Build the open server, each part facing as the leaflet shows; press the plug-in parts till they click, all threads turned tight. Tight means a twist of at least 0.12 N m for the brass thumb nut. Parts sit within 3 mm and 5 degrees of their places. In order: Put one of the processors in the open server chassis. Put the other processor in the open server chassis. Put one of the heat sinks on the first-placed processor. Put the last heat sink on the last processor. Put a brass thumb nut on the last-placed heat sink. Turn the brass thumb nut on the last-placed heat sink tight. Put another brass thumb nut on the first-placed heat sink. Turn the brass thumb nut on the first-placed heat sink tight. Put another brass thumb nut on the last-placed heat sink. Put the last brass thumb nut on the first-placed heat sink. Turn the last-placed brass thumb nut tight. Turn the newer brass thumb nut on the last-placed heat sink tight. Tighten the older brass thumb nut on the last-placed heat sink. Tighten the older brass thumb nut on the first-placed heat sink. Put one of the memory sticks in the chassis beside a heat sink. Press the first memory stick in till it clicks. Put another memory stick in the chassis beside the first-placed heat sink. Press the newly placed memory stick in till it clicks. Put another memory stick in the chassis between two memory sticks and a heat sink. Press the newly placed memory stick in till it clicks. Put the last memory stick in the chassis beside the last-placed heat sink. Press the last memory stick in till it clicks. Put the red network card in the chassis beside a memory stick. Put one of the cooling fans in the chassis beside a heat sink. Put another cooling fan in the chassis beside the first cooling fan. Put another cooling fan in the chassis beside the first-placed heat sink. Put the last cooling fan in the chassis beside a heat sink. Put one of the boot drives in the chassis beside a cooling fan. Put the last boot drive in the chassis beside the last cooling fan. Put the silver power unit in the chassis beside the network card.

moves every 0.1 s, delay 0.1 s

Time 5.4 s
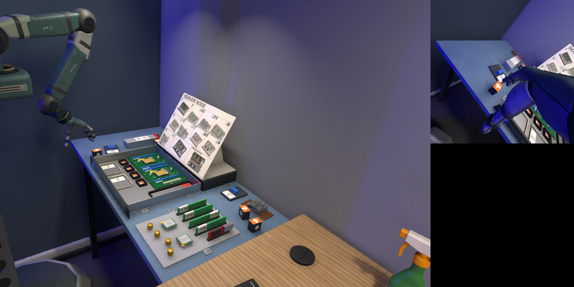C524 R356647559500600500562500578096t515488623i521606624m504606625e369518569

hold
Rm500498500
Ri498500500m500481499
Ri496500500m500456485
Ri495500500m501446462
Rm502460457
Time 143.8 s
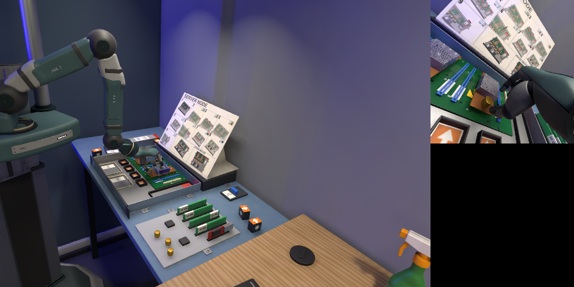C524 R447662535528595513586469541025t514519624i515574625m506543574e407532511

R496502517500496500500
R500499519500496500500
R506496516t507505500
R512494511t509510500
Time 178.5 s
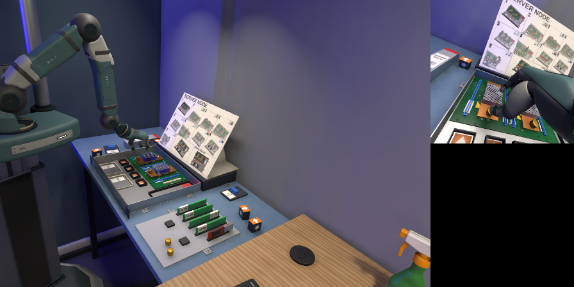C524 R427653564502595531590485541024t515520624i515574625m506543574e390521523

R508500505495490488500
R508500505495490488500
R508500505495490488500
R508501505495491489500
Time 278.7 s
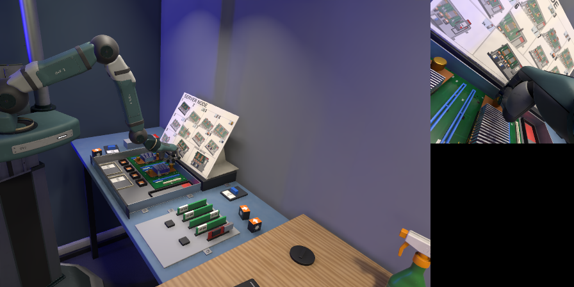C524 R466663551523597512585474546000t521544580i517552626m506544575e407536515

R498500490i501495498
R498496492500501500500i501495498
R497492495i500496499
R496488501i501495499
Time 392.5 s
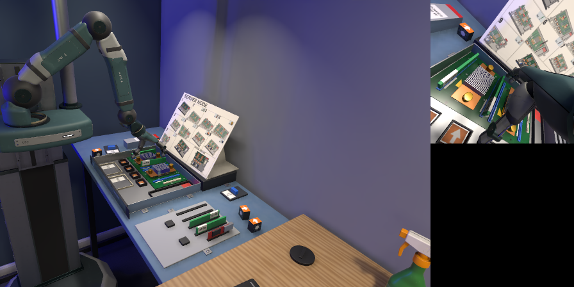C524 R434658554495600495585507553096t515472614i521622613m504618617e397517527

R490503494
Ri500499501m500501500
Rm500501500
Rt501499500
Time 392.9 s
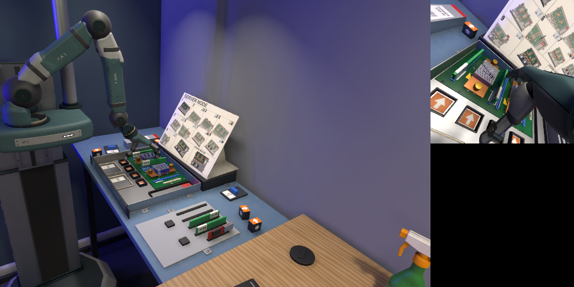C524 R430659551494600496586507551096t515474615i521621615m504621616e397518527

hold
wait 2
R500507498500501500500
R499514497
R498517497
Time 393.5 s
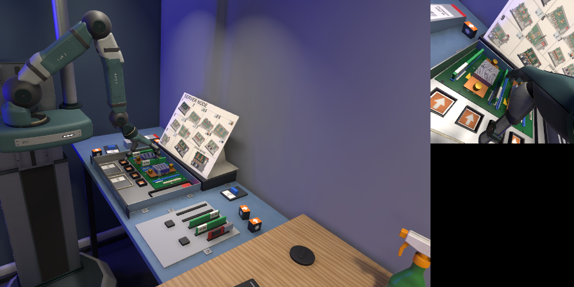C524 R430661551494600496586507551096t515473614i521621615m504621616e399520528

R498516498
R497519497
R498522497i501495503
R500519498i501493504
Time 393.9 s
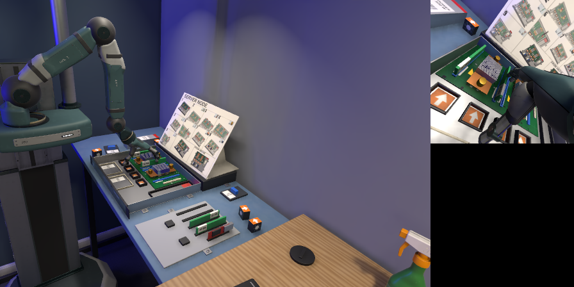C524 R428665550498600499586502550096t515473614i520628610m504621616e402525530

Ri502487508
R501512498i503483511
R501510499i503480512
R502502500i503478512
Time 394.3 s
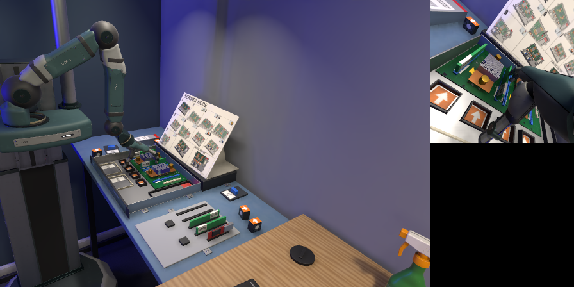C524 R429666550501600501586499550096t515473614i520631608m504621616e403526531

R503493501i503476513
R502486501i502477511
R500483500i501481508
R500488500
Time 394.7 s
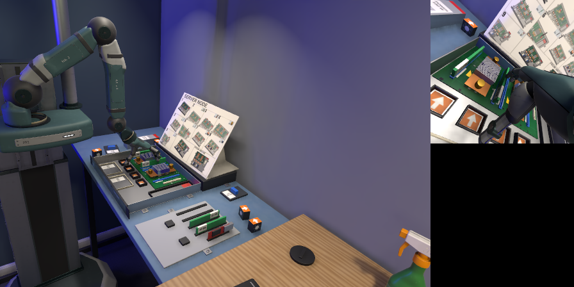C524 R430661551496600498586505550096t515473615i523607621m504621616e399519528

Ri499508497
Ri499514495
Ri499513495
hold
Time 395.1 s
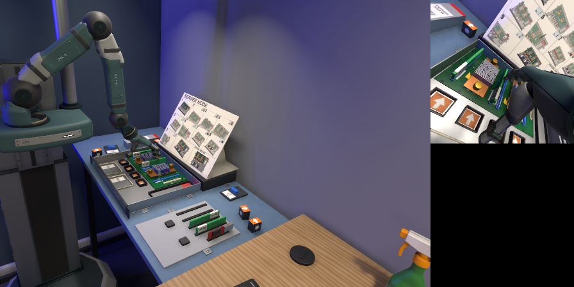C524 R430659551494600496586507551096t515473615i522618617m504621616e398518528

hold
hold
R501494501t500498498i500502497m500502498
R503489502i500502498
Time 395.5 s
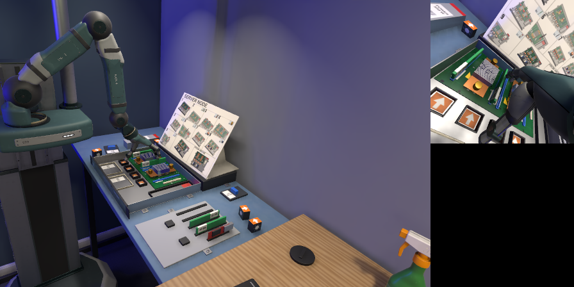C524 R430658551494600496586507551096t515471613i522621614m504622615e397517527

R502491501t500499499
hold
R500500500
hold
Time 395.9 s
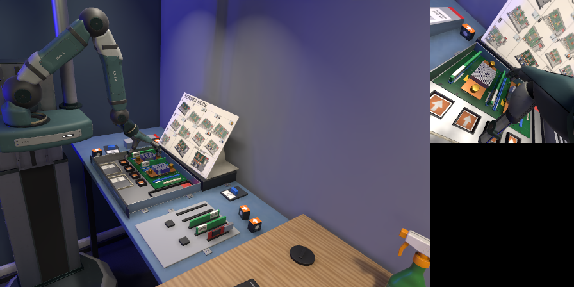C524 R431656551494600496586507551096t515471613i522622614m504623614e396516526

hold
B505500500
B513500499
B523500498
B533500498
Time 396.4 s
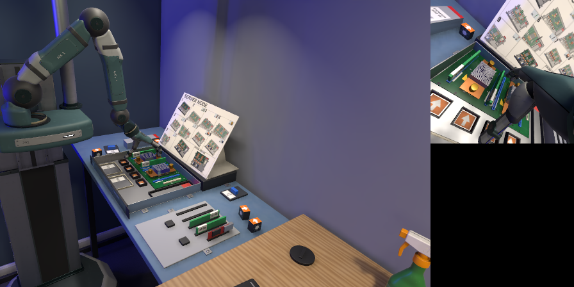C524 R433656549494600496586507550096t515471613i522622614m504623614e399516522

B541500497
B549500497
B555500496
B561500496
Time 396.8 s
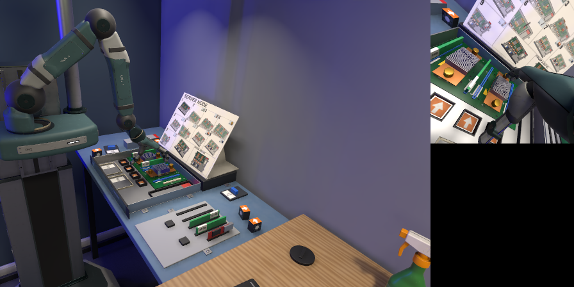C524 R445656533494600496586507550096t515471613i522622614m504623614e412516506

B565500495
B568500496
B569500496
B569499495
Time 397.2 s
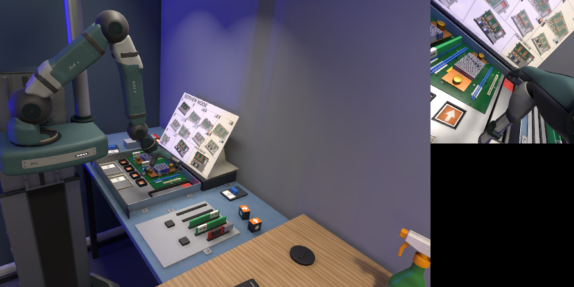C524 R462656510494600497587507549096t515471613i522622614m504623614e429516482

B569499495
B566500497
B562500499
B557500497
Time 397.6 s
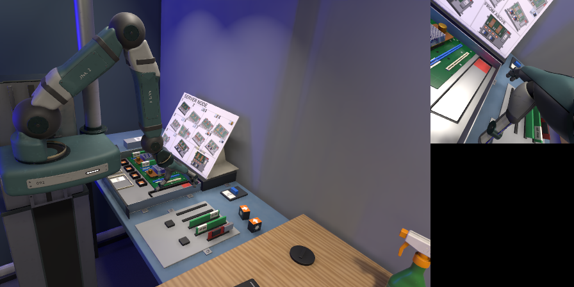C524 R482656483494600497588507548096t515471613i522622614m504623614e447516459

B551500497
B543500497
B535500497
B526500498
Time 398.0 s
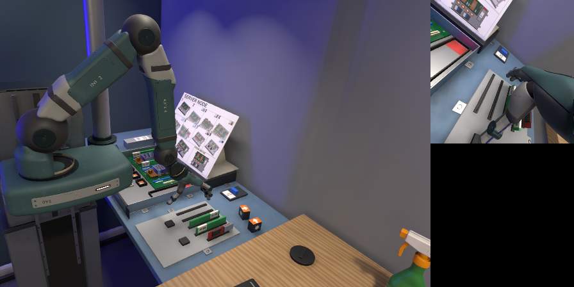C524 R494656466494600497588507547096t515471613i522622614m504623614e458516443

B517500499
hold
hold
hold
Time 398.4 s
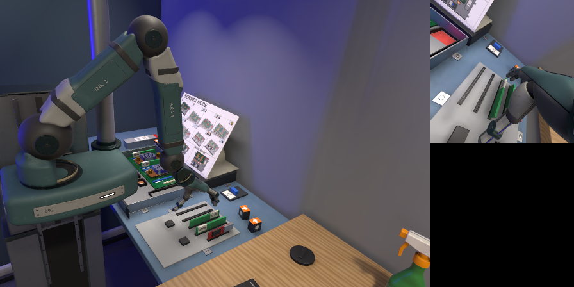C524 R497656462494600497588507547096t515471613i522622614m504623614e461516439

hold
hold
hold
hold
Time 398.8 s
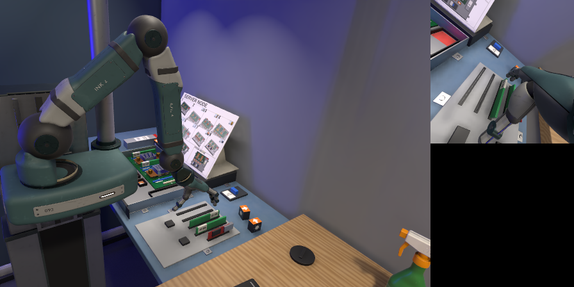C524 R497656463494600497588507547096t515471613i522622614m504623614e461516439

hold
hold
R509503495499498498500
R518506491497497495500
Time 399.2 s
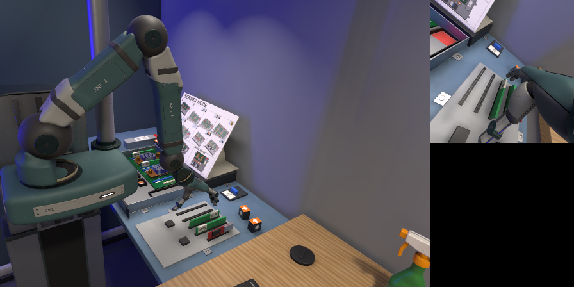C524 R497656462494600496588507547096t515471613i522622614m504623614e461516439

R527510487496495493500
R531511485494494492500
R528510485494495492500
R523508487496496493500
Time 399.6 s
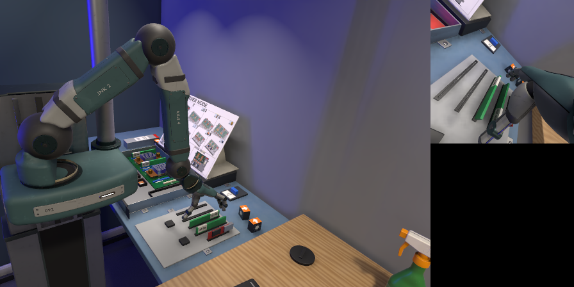C524 R510661456506599488584501554096t515471613i522622614m504623614e468522436

R513504492497497496500
hold
hold
R500500500
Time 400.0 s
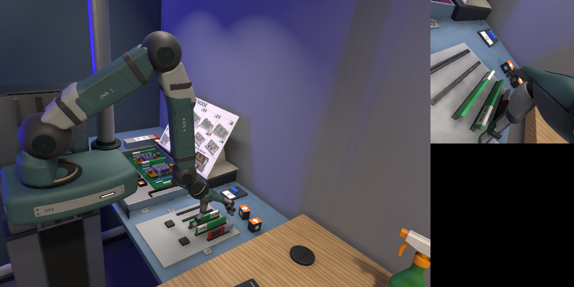C524 R513662454509599486583500556096t515471613i522622614m504623614e470523435

hold
hold
hold
R499502500
R499505500
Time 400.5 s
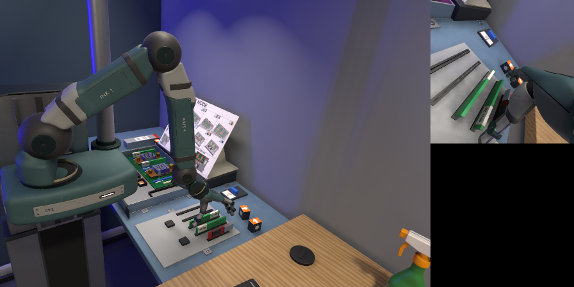C524 R513663454509599486583500556096t515471613i522622614m504623614e470524435

R500509500
R500511500
R499508500
hold
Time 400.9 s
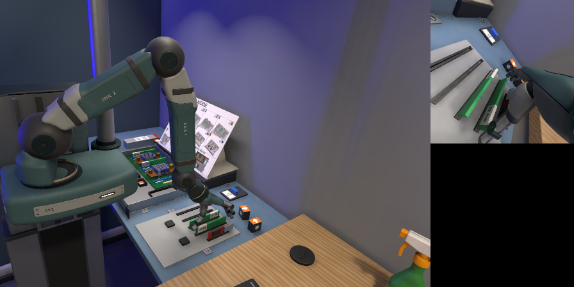C524 R513666454509599486583500556096t515471613i522622614m504623614e472527436

R500500500
hold
hold
Ri500498502m500498502
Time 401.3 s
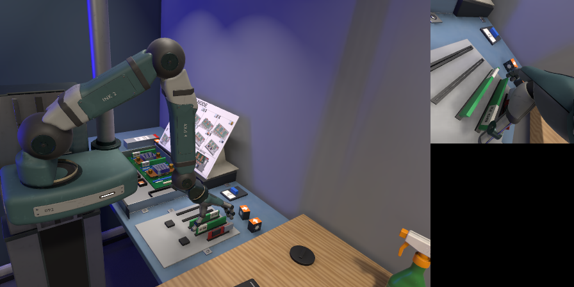C524 R513666454509599486583500556096t515471613i522622614m504623615e472527436

Rt500506505i500495504m500496504
Rt500509506i500495504m500495504
Rt500506504i500494504m500495504
Rt500497497i500497501
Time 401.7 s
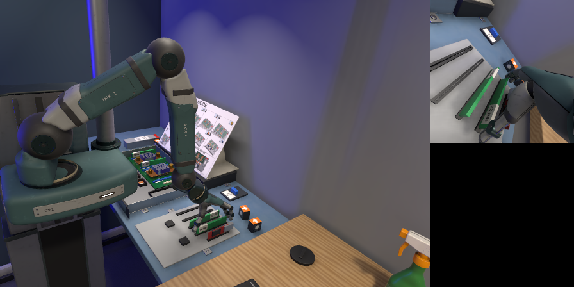C524 R513666454509599486583500556096t515475617i522619617m504618619e472527436

Rt500501500i499493503m500498500
Rt500509503i499490503m500497499
Rt501515506i500490504m500496500
hold
Rt501515505i500487505m500496502
